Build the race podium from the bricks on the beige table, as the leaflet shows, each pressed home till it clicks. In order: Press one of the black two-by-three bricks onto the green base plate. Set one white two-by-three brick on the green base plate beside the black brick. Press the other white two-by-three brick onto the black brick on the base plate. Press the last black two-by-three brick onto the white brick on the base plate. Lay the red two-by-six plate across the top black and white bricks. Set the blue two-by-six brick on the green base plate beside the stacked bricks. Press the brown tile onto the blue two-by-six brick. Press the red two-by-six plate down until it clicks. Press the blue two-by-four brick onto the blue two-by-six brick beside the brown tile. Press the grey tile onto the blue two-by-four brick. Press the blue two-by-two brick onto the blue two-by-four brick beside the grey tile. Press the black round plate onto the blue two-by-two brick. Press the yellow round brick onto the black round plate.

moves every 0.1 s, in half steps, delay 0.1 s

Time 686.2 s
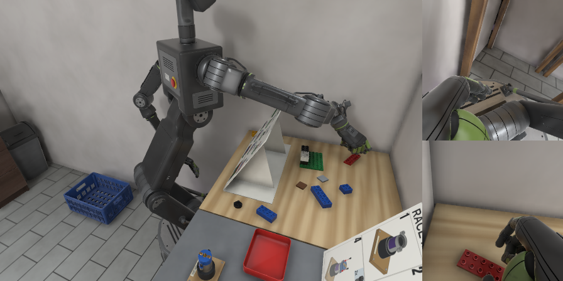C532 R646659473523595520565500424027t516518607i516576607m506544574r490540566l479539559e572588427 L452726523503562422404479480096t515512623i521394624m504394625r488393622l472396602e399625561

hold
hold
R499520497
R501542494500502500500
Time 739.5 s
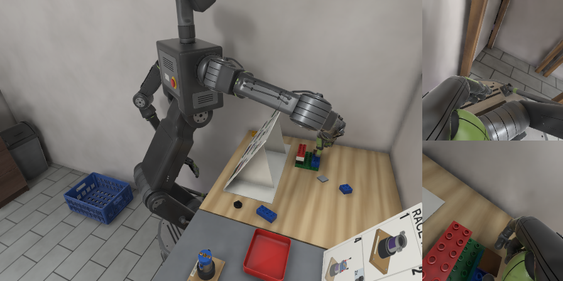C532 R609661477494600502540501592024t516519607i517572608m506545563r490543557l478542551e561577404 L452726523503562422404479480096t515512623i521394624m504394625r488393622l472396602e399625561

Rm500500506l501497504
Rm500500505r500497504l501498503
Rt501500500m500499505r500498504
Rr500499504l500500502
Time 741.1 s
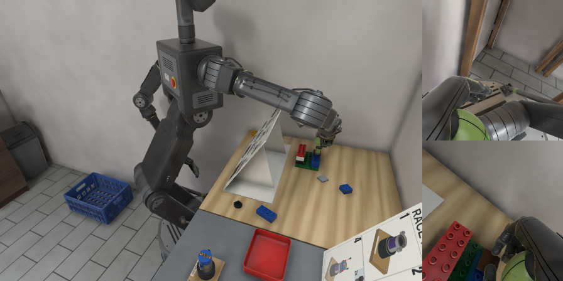C532 R609661477500600500540500592006t517531606i518561607m506543574r490540566l479539559e561575404 L452726523503562422404479480096t515512623i521394624m504394625r488393622l472396602e399625560

R499502502t500502499i500498499m500500499r500500499l500500499
R499508502t500500501i500503501m500500502r500500501l500500501
R500514500t500500501i500502501
R499516502
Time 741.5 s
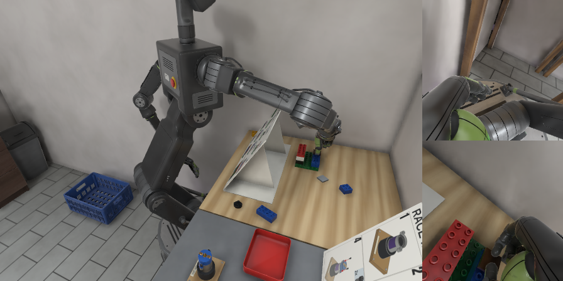C532 R609662477500600500540500592003t518533606i518560607m506543574r490540565l478539559e561575404 L452726523503562422404479480096t515512623i521394624m504394625r488393622l472396602e399625560

R499516502i499501501
R499520502
R500520500i499502502
Rt500499502
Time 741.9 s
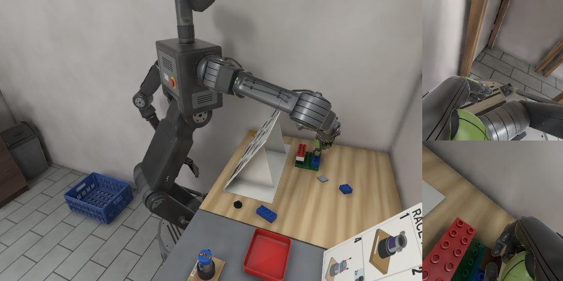C532 R609664478500600501540499592003t518533605i518559606m506543575r490540566l478539559e562577405 L452726523503562422404479480096t515512623i521394624m504394625r488393622l472396602e399625560

R498506499i499504503
R498486499t500498503i499504504
R500464500i499504503
R502442501i500501501
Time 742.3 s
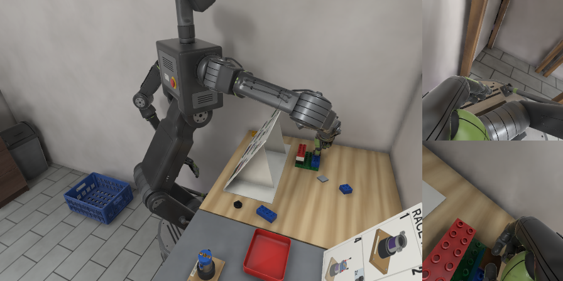C532 R609662477500600500540500592006t518532607i518563609m506543575r490540566l478539559e562576404 L452726523503562422404479480096t515512623i521394624m504394625r488393622l472396602e399625561

R499442502t500500499i500499499
R499458502t500501499
R501474503
R501488503i500499499
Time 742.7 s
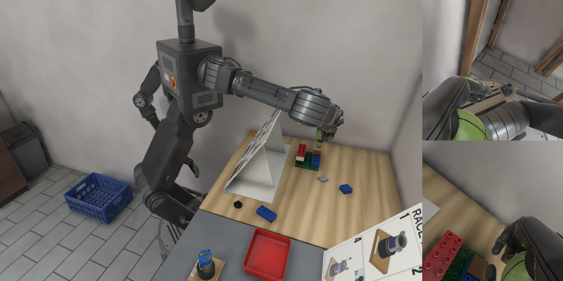C532 R609652477500600500540500592006t518532607i518562609m506543575r490540566l478539559e559573401 L452726523503562422404479480096t515512623i521394624m504394625r488393622l472396602e399625560

hold
hold
R480502499502500505500t500500499i500499499
R461506498505500509500t500503498i500496498m500500498r500500499l501500499
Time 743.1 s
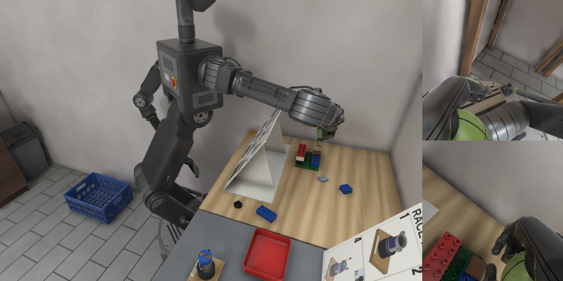C532 R608651477499600500540500592005t518533607i518562608m506543575r490540566l478539559e559572401 L452726523503562422404479480096t515512623i521394624m504394625r488393622l472396602e399625560

R446508496505500512500t500500499i500499500m500500499r499500500l501500500
R440510495505502513500t500503499i500497499m500500499r500500499
R446514496505502513500t500503501i500498501m500500501r500500501l500500501
R461516498504500511500t500501500i500498500r500501500
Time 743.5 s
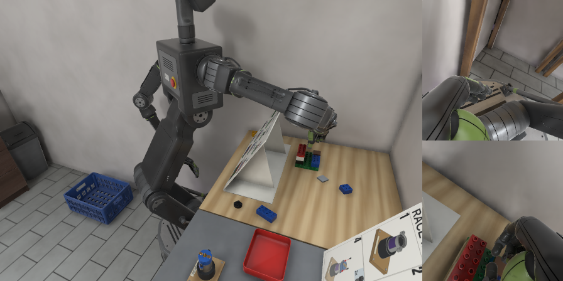C532 R596653476491599504540500592002t518535605i518559607m506543573r490540565l479539559e556572397 L452726523503562422404479480096t515512623i521394624m504394625r488393622l472396602e399625560

R478516500t500501501i500499501r500500501e502496501
R493516501t500500499i500498499r500500499e504500504
R501518503t500501501i500499501r500499500e504504504
R499522502t500501499i500497499r500500499l500500499
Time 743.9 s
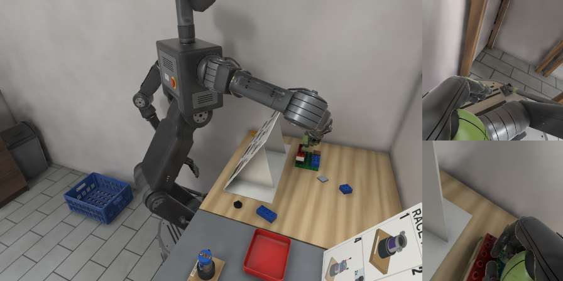C532 R592657476487599505540500592000t518536606i518557607m506543574r490540566l479539560e555572397 L452726523503562422404479480096t515512623i521394624m504394625r488393622l472396602e399625560

R501520503t500498501i500501501r500500501l501500500
R500526500t500501500i500499500m500500499r500501500l500500499
Rt500503500i500498500m500500497r500500497l500500498
R498520499t500505500i500497500l501500497
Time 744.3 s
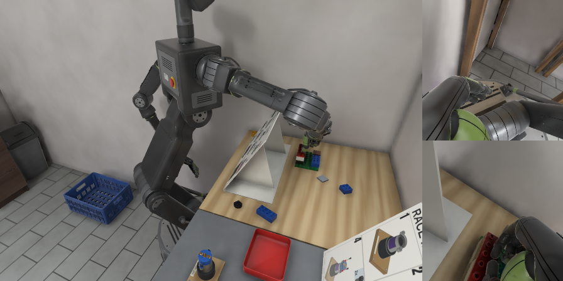C532 R593658477488599506540499592000t518537603i519555605m506543573r490540566l479539559e556573398 L452726523503562422404479480096t515512623i521394624m504394625r488393622l472396602e400625560

R497500496m500500497r500500497
R496478494m500500497r500500497l501501497
R505460489t500496503i499504503m500500502r500500502l500500502
R513454487m500499503r500501503
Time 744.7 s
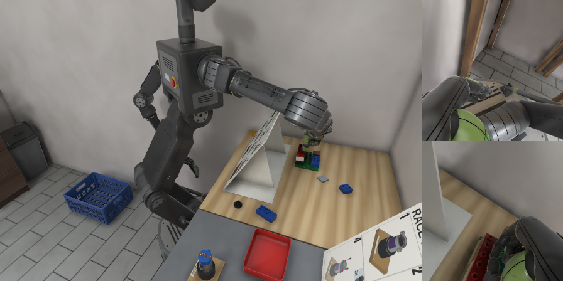C532 R593656476487599505540500592000t518540604i519553606m507543570r490540562l479540555e555572397 L452726523503562422404479480096t515512623i521394624m504394625r488393622l472396602e400625560

R515468483m500500504l500500504
R515486483r500500502l500500502
R512496490
hold
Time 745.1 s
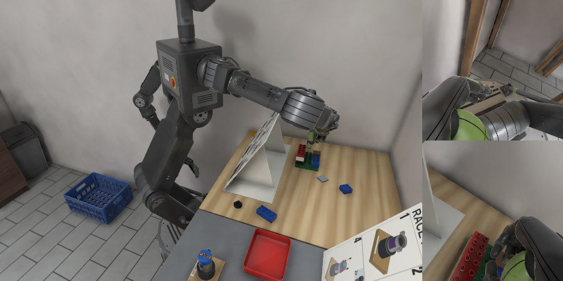C532 R596650472487599505540500592000t518537606i518557608m507543574r490540566l479539559e552570394 L452726523503562422404479480096t515512623i521394624m504394625r488393622l472396602e399625560

hold
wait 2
B500500499
B500500489
B499499472
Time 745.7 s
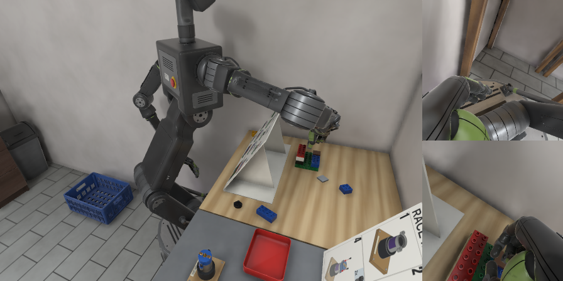C532 R596651472487599505540500592000t518536606i518557608m507543574r490540566l479539560e552570394 L452726523503562422404479480096t515512623i521394624m504394625r488393622l472396602e400625560

B498499455
B498499445
B498499445
B498499455
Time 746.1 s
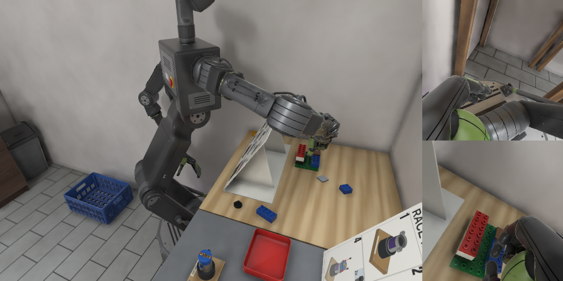C532 R591651456488599507550500586000t518536606i518557608m507543574r490540566l479539560e539570384 L455726524493562422403479491096t515512623i521394624m504394625r488393622l472396602e407625567

B499499471
hold
hold
hold
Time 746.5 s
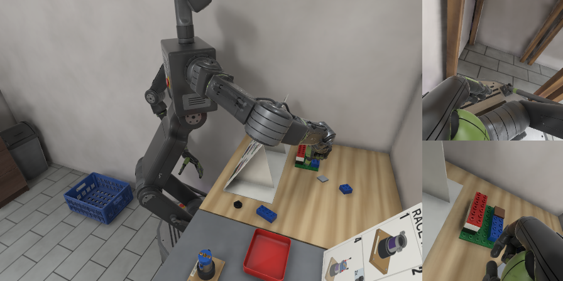C532 R586650444489599508558500581000t518536606i518557608m507543574r490540566l479539560e528570377 L457726524486562423402479501096t515512623i521394624m504394625r488393622l472396602e413625572

hold
hold
hold
Rt500498503i500502502m499500503
Rt500487513i498515514m499501516
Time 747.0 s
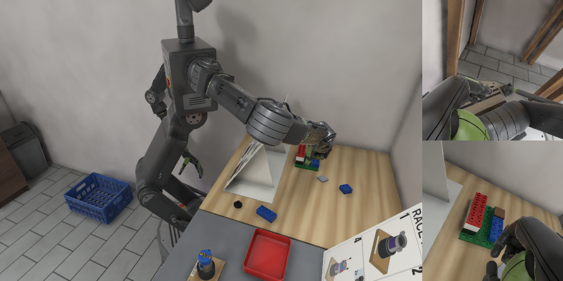C532 R587651444489599508558500581000t518536606i518557608m507543574r490540566l479539560e528570378 L457726524486562423402479500096t515512623i521394624m504394625r488393622l472396602e413625572

Rt500470518i499533518m498519539
Rt498460514i503542512m499551547
Rt499469505i506532502m499555534
Rt498483500i506513499m502540512
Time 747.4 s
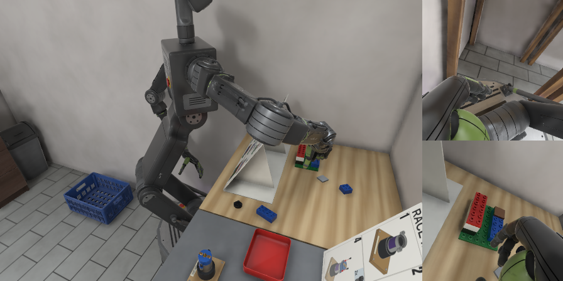C532 R587651444489599508558500581051t517509625i517590627m504561614r490540566l479539560e528570378 L457726524486562423402479500096t515512623i521394624m504394625r488393622l472396602e413625572

Rt499490498i504505499m502519500
Rm501510499
hold
R500498500t500503501i500497501m500496500
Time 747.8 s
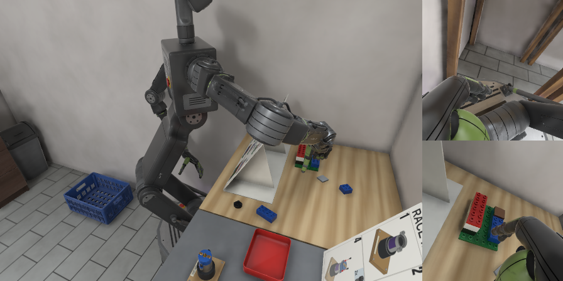C532 R587651444489599508558500581096t515489623i524604625m506603625r490540566l479539560e528570378 L457726524486562423402479500096t515512623i521394624m504394625r488393622l472396602e413625572

R493492486503502503500t500512502i500488501m500488500
R486482467506504508500t499516501i500489500
R474470442511506515500i500491499m500488500
R463458420513508520500t500508499i500492499m500488500
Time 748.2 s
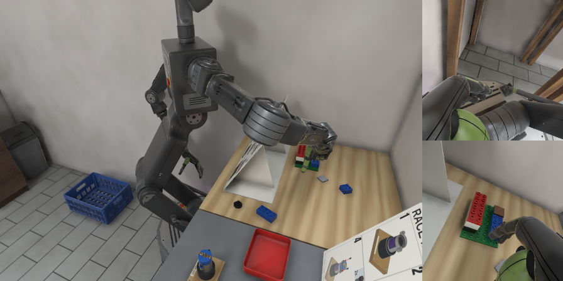C532 R585649441486599510559500581080t515499625i524593626m506595625r490540566l479539560e525569376 L457726524486562423402479500096t515512623i521394624m504394625r488393622l472396602e413625572

R457454409517510521500t500511500i500488500m500488500
R455454408518510519500t500513500i500488500m500488500
R449460409514512516500t500504500i500499500m500499500
R440468412510510511500t501512499i500496500m500495499r500500498l500500499
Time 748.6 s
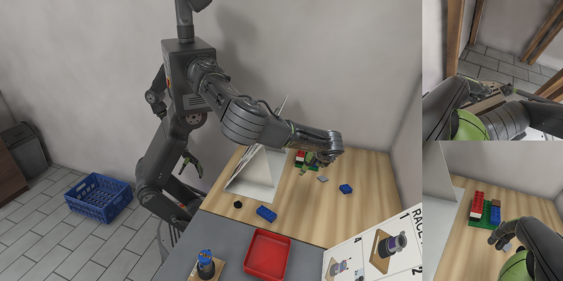C532 R576640423474594523565499576054t515512625i524581625m506581626r490540566l479539560e511564371 L457726524486562423402479500096t515512623i521394624m504394625r488393622l472396602e413625572

R427484422500508502500t500503500i500496500m500497500r499500500l501500500e410476489
R417500429490508491500i500495500l500500501e398476495
R406518447478506480500t500505499i500496499m500496499l501500500e384470503
R402534463470506474500t500499500i500499500m500499500r500500501l500500501e383466513
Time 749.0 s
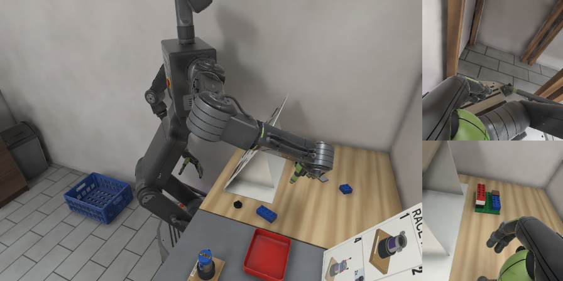C532 R560636405476593526570498571043t515519624i524577625m506577625r490540566l479539560e491559368 L457726524486562423402479500096t515512623i521394624m504394625r488393622l472396602e413625572

R407550474466504471500l500500499
R420562482470502474500l500500499
R449562489480502482500l500500499
R479552495490500491500
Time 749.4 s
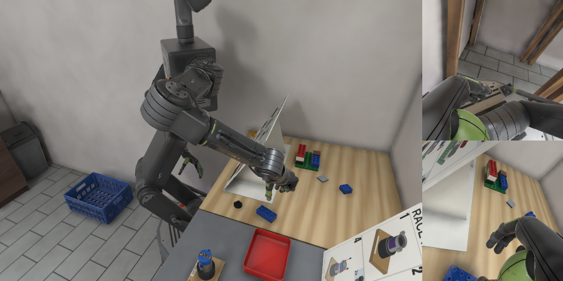C532 R541647397496600504572500569042t515518624i524576625m506576625r490540566l479539559e469554372 L456726524486562423402479500096t515512623i521394624m504394625r488393622l472396602e413625572

R494532499l500500501
hold
hold
hold
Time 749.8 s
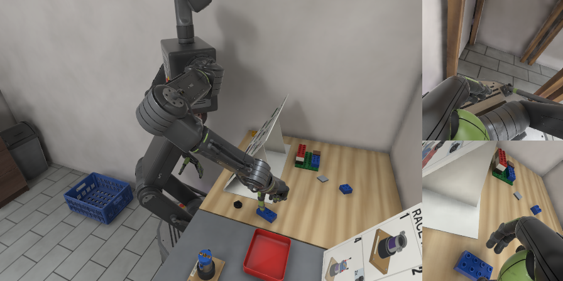C532 R538655396500600500572500569043t515518624i524576625m506576625r490540566l478539560e468557372 L457726524486562423402479500096t515512623i521394624m504394625r488393622l472396602e413625572

hold
hold
hold
R503498503
hold
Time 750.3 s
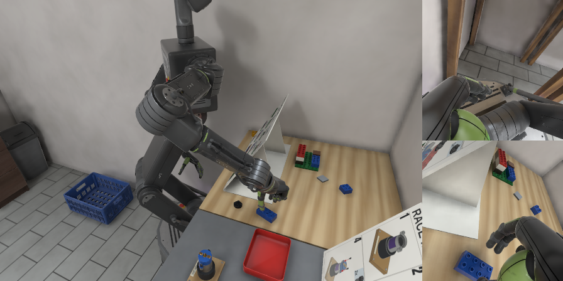C532 R538655396500600500572500569043t515518624i524576625m506576625r490540567l478539560e468557372 L457726524486562423402479500096t515512623i521394624m504394625r488393622l472396602e413625572

hold
R501520504
R501542504
R501548502
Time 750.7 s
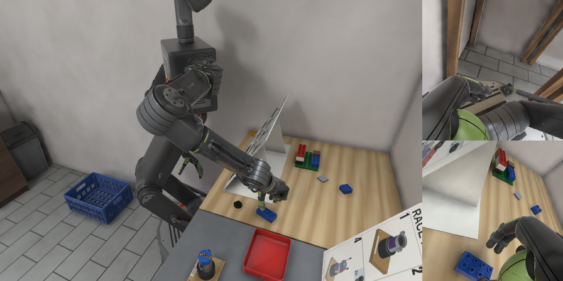C532 R538656396500600500572500569043t515518624i524576625m506576625r490540567l478539560e469558372 L457726524486562423402479500096t515512623i521394624m504394625r488393622l472396602e413625572

R500540502
R500524502
hold
hold
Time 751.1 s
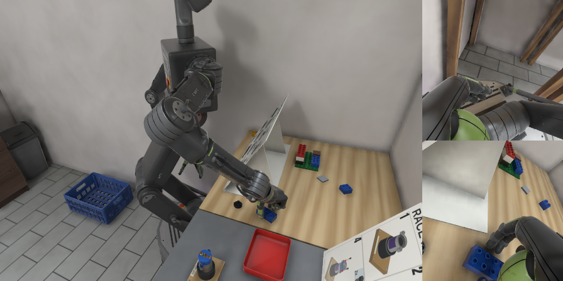C532 R538665396500600500573500569043t515518624i524576625m506576625r490540567l478539560e471563371 L457726524486562423402479500096t515512623i521394624m504394625r488393622l472396602e413625572

hold
Rt500505500i500495500m500495500
hold
Rt500505500i500495500m500495500
Rt500504500i500495500m500495500
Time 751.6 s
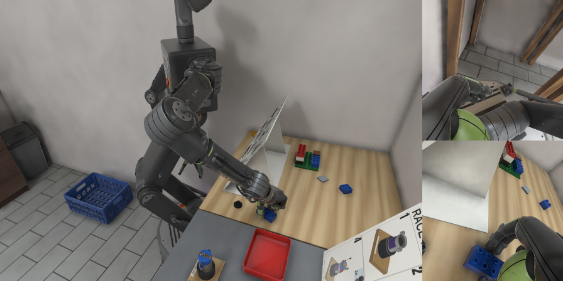C532 R538665396500600500573500569036t515521624i524572625m506572625r490540567l478539560e471563371 L457726524486562423402479500096t515512623i521394624m504394625r488393622l472396602e413625572

Rt500504500i500495500m500495500
Rt500504500i500495500m500495500
Rt500501500i500499500m500499500
Rt501513497i499494499m500495498r500500498l501500499
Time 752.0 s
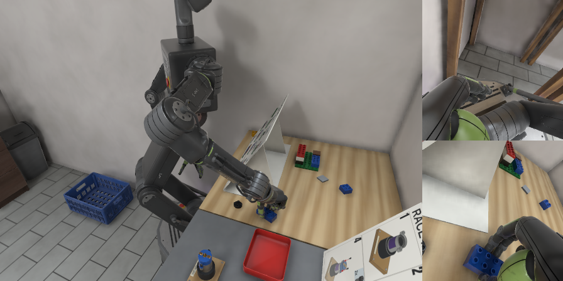C532 R538665396500600500573500569029t515524625i524567626m506567626r490540567l478539560e471563371 L457726524486562423402479500096t515512623i521394624m504394625r488393622l472396602e413625572

Rt502525492i498489496m500489495r500500497l501500497
Rt503533487i498484494m500485493
R501494502t503531489r500500497l501500497
R501476502t503531489i498483495m499484494r500500497l501501497
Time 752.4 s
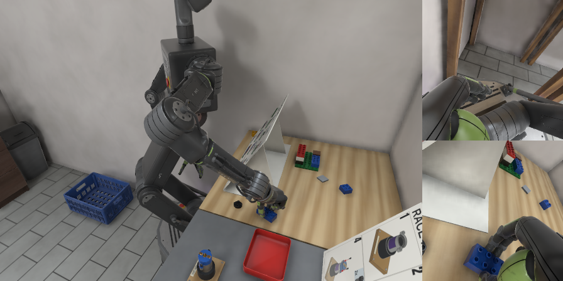C532 R538665396500600500573500569025t515526624i523567625m507567625r490540564l479539557e471563371 L457726524486562423402479500096t515512623i521394624m504394625r488393622l472396602e413625572

R505452505500498500500t503531488
R518430519500488500500t503532488r500500497l500500498
R536422538500472500500l500500498
R557444560500452500500r500501497l500500498
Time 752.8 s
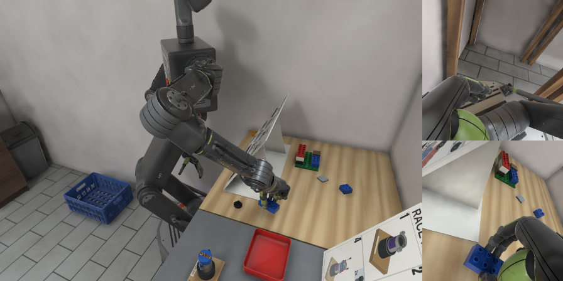C532 R540654399500600500568500573025t515526624i523567625m506567625r490540560l479540554e470558371 L457726524486562423402479500096t515512623i521394624m504394625r488393622l472396602e413625572

R573474577500438500500
R582490583500432500500r500501498l500501498
R583490585500430502500
R581488587501430502500
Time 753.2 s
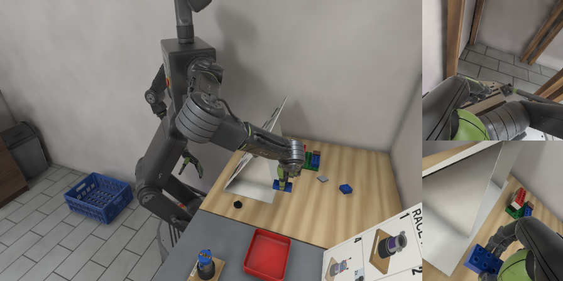C532 R556648415500600500528500596025t515526624i523567625m506567625r490541558l478541552e489560368 L457726524486562423402479500096t515512623i521394624m504394625r488393622l472396602e413625572

R579488586502432500500r500501499l500501499
R580490584500432498500
R582490585500430500500
R582490585500432500500r499501499
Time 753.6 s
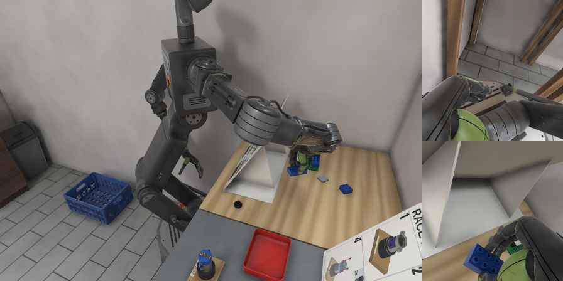C532 R573646433500600500477500597025t515526624i523567625m506567625r490542557l478542551e520567374 L457726524486562423402479500096t515512623i521394624m504394625r488393622l472396602e413625572

R581490587500432500500
R581490587500430500500e627514615
R581492587498430500500
R580496582499432498500
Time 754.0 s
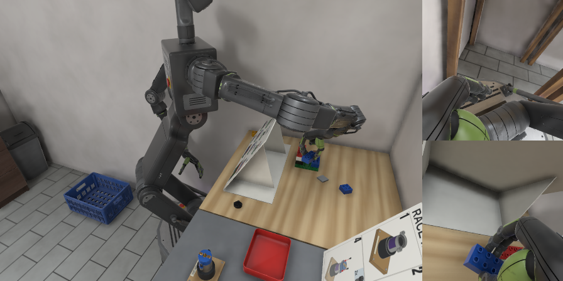C532 R590644451500600501431499573025t515526624i523567625m506567625r489542556l478542551e549572394 L457726524486562423402479500096t515512623i521394624m504394625r488393622l472396602e413625572

R571504578500438500500
R546522553500458500500
R522534526498478500500
R505526505
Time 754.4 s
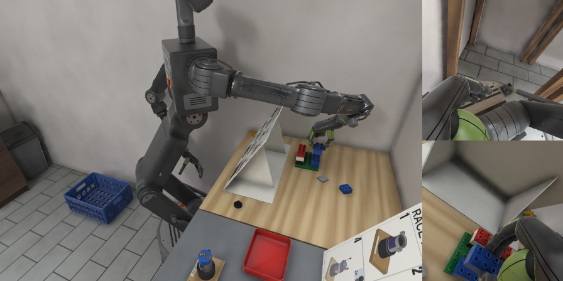C532 R603647465499600501409499542025t515526624i523567625m506567625r489542556l478542551e566576423 L457726525486562423402479501096t515512623i521394624m504394625r488393622l472396602e413625572

R500510500
hold
R500498500500500498500
hold
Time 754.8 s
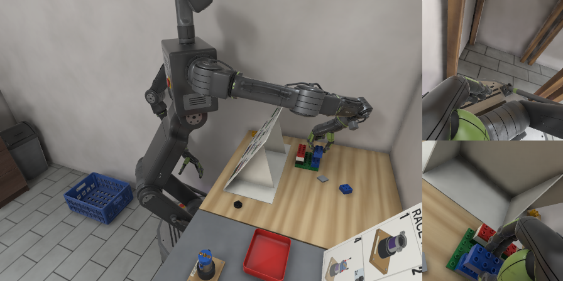C532 R604649465500600500408500540025t515526624i523567625m506567625r489542556l478542551e566579427 L457726524486562423402479500096t515512623i521394624m504394625r488393622l472396602e413625572

R498500501
R497512503499498498500
R495526503499496498500
R497532505e500510515
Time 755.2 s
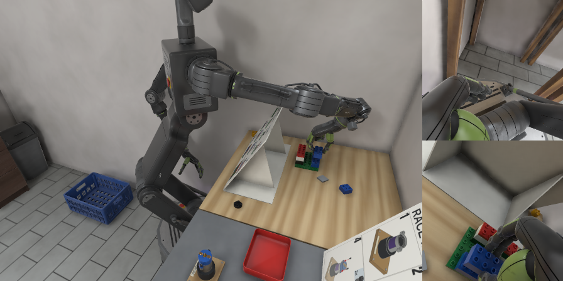C532 R603651465501600500408501539025t515526624i523567625m506567625r489542556l478542551e566579427 L457726524486562423402479500096t515512623i521394624m504394625r488393622l472396602e413625572

R500530506
R501516504500500498500
hold
hold
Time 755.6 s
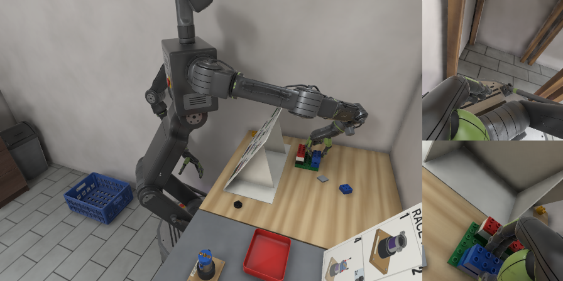C532 R603656466502600500408502538025t515526624i523567625m506567625r489542556l478542551e566581430 L457726524486562423402479500096t515512623i521394624m504394625r488393622l472396602e413625572

R498498500
hold
hold
R498498500
R496498499
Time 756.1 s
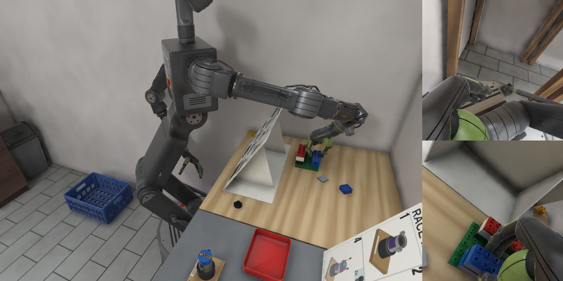C532 R603656466502600500408502538025t515526624i523567625m506567625r489542556l478542551e566581429 L457726524486562423402479500096t515512623i521394624m504394625r488393622l472396602e413625572

hold
hold
hold
R500504500500500502500
R500508500
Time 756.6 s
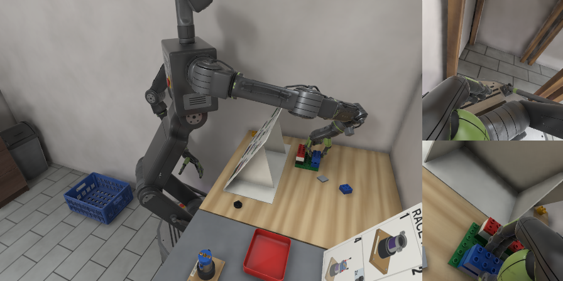C532 R603656466502600500408502538025t515526624i523567625m506567625r489542556l478542551e566581429 L457726524486562423402479500096t515512623i521394624m504394625r488393622l472396602e413625572

hold
R500502502498498500500
hold
R500500500500500500500
